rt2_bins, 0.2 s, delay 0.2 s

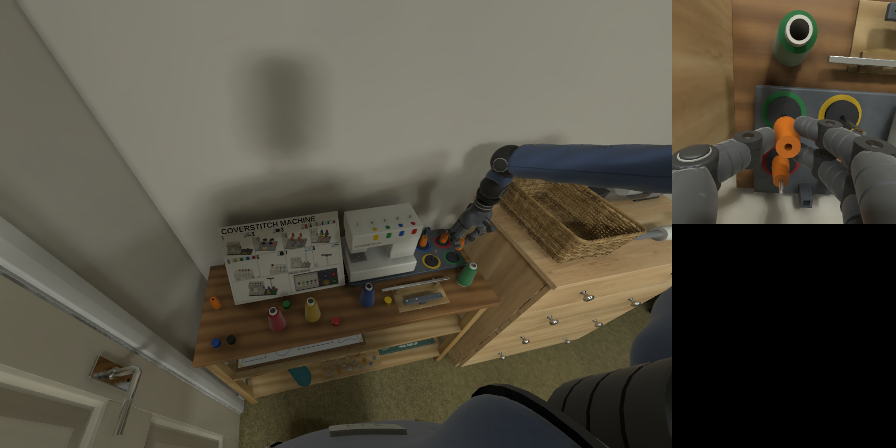R 660 -648 128, 0 3 -100, 2 100 3, 15, tips 0 -19 176, 15 19 178, -15 19 178. Base. Camera 135 -28 884, 69 -15 -71, -22 -98 -1

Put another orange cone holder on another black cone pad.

0 128 128 114 128 128 128 254 128 128 128 128 128 128 128 128 128 128 128 128
